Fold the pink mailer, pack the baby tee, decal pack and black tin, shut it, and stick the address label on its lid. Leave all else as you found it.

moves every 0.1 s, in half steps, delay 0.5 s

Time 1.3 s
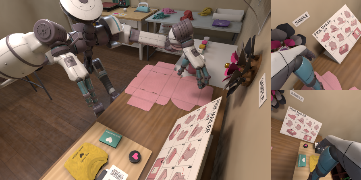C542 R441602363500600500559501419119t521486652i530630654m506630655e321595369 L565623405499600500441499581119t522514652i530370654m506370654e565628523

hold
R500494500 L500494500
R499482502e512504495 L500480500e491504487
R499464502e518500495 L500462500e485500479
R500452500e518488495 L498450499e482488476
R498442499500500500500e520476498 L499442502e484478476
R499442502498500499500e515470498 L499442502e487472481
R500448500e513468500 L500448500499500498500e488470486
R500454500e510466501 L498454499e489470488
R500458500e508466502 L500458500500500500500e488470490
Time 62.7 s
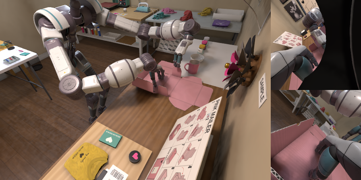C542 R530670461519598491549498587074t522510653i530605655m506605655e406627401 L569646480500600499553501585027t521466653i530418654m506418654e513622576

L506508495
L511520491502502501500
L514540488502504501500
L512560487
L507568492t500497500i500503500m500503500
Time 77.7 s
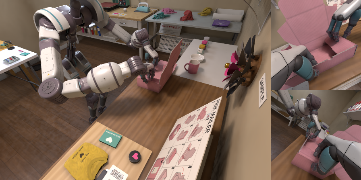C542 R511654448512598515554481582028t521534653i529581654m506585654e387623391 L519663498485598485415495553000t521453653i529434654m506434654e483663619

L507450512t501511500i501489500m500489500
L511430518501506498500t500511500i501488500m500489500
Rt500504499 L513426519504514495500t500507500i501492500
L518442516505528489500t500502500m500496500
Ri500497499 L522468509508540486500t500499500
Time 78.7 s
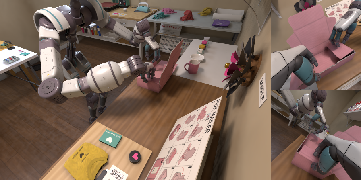C542 R511653448512598514554481582026t521536653i529581654m506584653e387623391 L521646501488599488421498561028t521467653i529418654m506419654e490655619

L522494503505550476500
L519496499502548473500
L518502497499544468500
L514506494496542465500
L512508493494542463500
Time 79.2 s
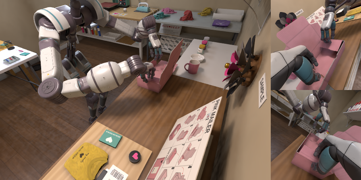C542 R511653448512598514554481582026t521536652i529581654m506584653e387623391 L528643503501600500456501590027t521466653i529418654m506418654e497645623

L514508496494544463500
L514508496494544465500
L516508494494544465500
L517510493494542465500
L521518492495538467500
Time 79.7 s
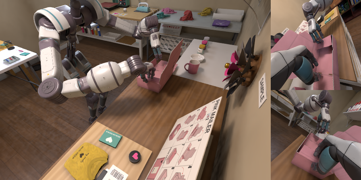C542 R511653448512598514554481582026t521536652i529581654m506584653e387623391 L534642503527596496498505600027t521466653i529418654m506418654e498641628

L526528489495532474500
L530542482496520484500
L537554475498508493500
L538556472
L535550473i500501500m500501500
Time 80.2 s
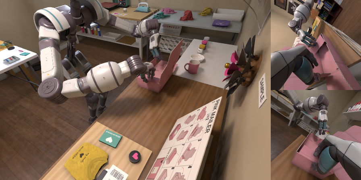C542 R511653448512598514554481582026t521536652i529581654m506584653e387623391 L539643500551582476537504593027t521466653i529418654m506418654e495640635

L525534480t500496500i500504500m500504500
L514520488
L506506495i501504500m500504500
L502502499t500497500i501504500m500504500
Li500504500m500504500
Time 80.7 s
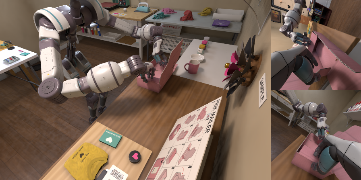C542 R511653448512598514554481582026t521536652i529581654m506584653e387623391 L547654495557575466551500586027t521466653i529418654m506418654e494643634

Lt500497500i500504500m500504500
Lt500497500i500505500m500505500
Li500505500
Lt500497500i500505500m500505500
Lt500497500i500505500m500505500
